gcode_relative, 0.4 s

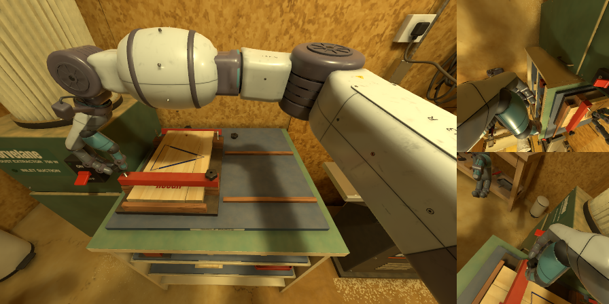R 573 331 938, 0 -26 -97, 2 97 -26, 26, tips 22 35 153, 30 79 154, 6 83 154. L 297 474 912, 51 -86 0, 0 0 100, 45, tips 21 -25 153, 30 -90 154, 6 -90 155. Base. Head 0 40. Camera 259 0 1254, 77 0 -64, 0 -100 0

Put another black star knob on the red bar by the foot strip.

T1 G91 G1 X1.0 Y2.2 Z-14.2 A0.0 B0.0 C0.0 S10.7
T2 G91 G1 X0.0 Y0.0 Z0.0 A0.0 B0.0 C0.0 S45.3
